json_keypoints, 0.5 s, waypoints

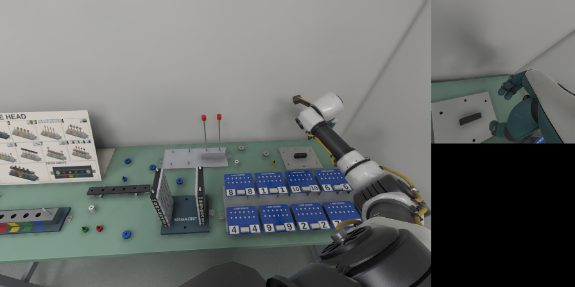R 408 -686 161, 1 0 -100, 36 -93 0, 47, tips 15 17 124, 24 79 126, 6 78 125, -10 40 66, -21 39 60. Base. Head -28 45. Camera 66 -45 713, 62 -33 -71, -47 -88 0
{"arm": {"points": [406.9, -685.6, 281.5, 395.7, -654.6, 161.4, 419.9, -716.6, 161.6], "thumb": [14.9, 16.9, 124.5], "index": [23.7, 78.6, 125.8], "middle": [6.5, 78.5, 125.5], "ring": [-9.8, 39.7, 65.8], "little": [-21.4, 38.6, 60.0]}, "base": [0.0, 0.0, 0.000], "head": [-0.487, 0.786]}

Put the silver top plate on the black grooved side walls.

{"arm": {"points": [408.8, -682.7, 225.1, 390.5, -662.5, 104.9, 429.8, -702.8, 105.3], "thumb": [15.5, 18.7, 124.0], "index": [23.7, 75.8, 125.2], "middle": [6.5, 74.8, 124.9], "ring": [-9.7, 40.4, 66.2], "little": [-21.5, 39.2, 59.8]}, "base": [-0.1, -0.1, 0.000]}
